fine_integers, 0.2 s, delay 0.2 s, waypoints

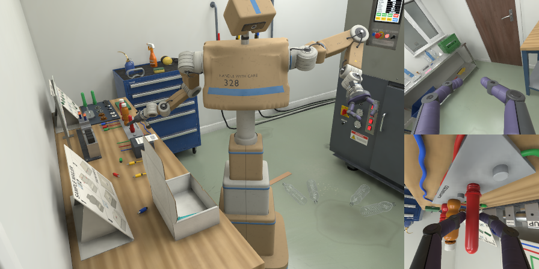R -175 -714 71, -38 -76 -53, 89 -45 0, 21, tips 0 -17 146, 0 20 147. L 310 477 323, 96 -1 -29, -14 -89 -43, 32, tips 0 25 146, 0 -24 147. Base. Camera 1524 20 865, -88 -15 -45, -13 99 -7
-17463,-71439,7114,20159,12467,-11244,2109,0,-1749,14621,0,2020,14709,31010,47728,32267,-22601,5482,-16801,3206,0,2486,14630,0,-2380,14660,0,0,0

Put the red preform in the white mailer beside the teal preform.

-17362,-71438,7083,20154,12566,-11158,322,0,-932,14310,0,630,14178,31095,47719,32244,-22606,5488,-16788,3238,0,2493,14635,0,-2417,14669,33,7,11
